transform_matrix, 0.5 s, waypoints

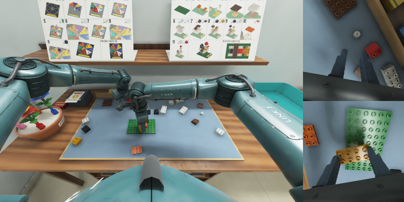R 421 50 73, 1 -1 -100, 95 31 1, 57. L 604 191 74, 25 25 -93, 72 -69 0, 26. Base. Head 0 42. Camera 113 0 511, 74 0 -67, 0 -100 0
right matrix: -0.307 0.952 0.008 0.421 0.952 0.307 -0.008 0.050 -0.010 0.005 -1.000 0.073; gripper: 0.057
left matrix: 0.647 0.721 0.248 0.604 0.674 -0.693 0.255 0.191 0.356 0.002 -0.935 0.074; gripper: 0.026
base: 0.000 0.000 0.000
head: 0.000 0.732

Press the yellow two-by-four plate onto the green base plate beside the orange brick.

right matrix: -0.022 1.000 0.011 0.449 1.000 0.023 -0.010 0.120 -0.010 0.011 -1.000 0.058; gripper: 0.047
left matrix: 0.729 0.588 0.349 0.639 0.532 -0.809 0.251 0.227 0.430 0.003 -0.903 0.058
head: 0.002 0.732
